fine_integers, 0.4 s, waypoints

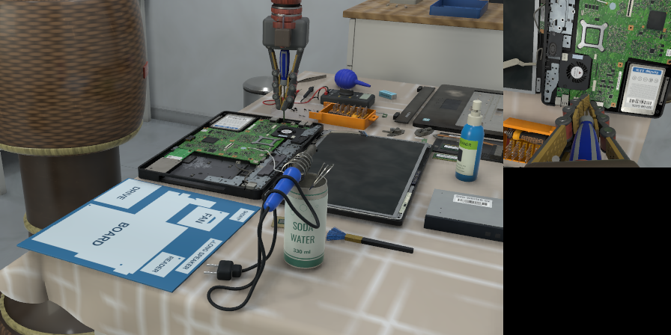R 518 -137 65, 0 0 -100, -97 24 0, 11. Base. Camera 416 -1443 457, 2 92 -39, 100 -2 1
51799,-13684,6550,19370,-24698,41,1060,0,0,0

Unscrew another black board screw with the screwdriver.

51603,-13479,6350,6569,-30666,-58,226,20,19,1
